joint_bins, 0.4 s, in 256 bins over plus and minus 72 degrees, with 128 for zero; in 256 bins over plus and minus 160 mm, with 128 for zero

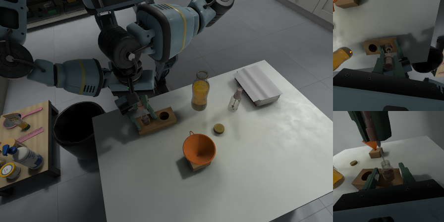R joints 93 27 -121 99 -44 -79 -58, 524 -88 47, 95 24 -21, 24 -97 0, 56. L joints 100 -5 -72 74 54 -99 50, 517 -89 136, -1 1 -100, -36 -93 0, 23. Torso joints 163. Base. Camera 862 -95 565, -56 14 -82, 35 93 -8

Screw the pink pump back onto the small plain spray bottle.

128 128 128 128 128 128 128 52 127 128 128 128 127 129 129 30 128 128 128 128
